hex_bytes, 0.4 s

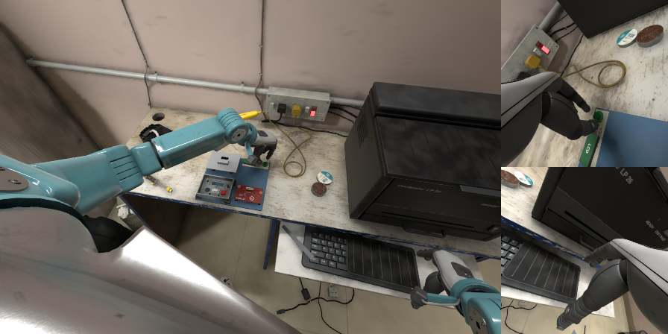R 381 559 106, 0 100 0, 52 0 85, 96, tips 15 -12 123, 21 106 124, 4 106 125. L 45 591 473, 0 100 0, -79 0 -62, 9, tips 15 -30 124, 15 -64 126, 6 -44 74. Base. Head 31 53. Camera 627, 0 80 60, 100 0 0

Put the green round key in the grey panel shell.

8008008008008008000008008008008008008008008008008368018968008017E5FFF7FE7AD80980E87D802800800800800800800800800
